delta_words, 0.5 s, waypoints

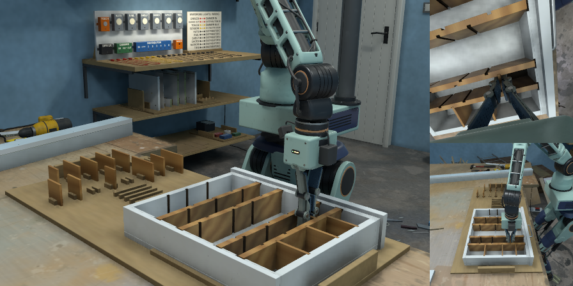R 187 421 954, 0 100 0, 71 0 70, 5. Base. Camera 1268, 0 26 96, 100 -1 0

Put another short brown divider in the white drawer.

R up 2 open 19 B500500500
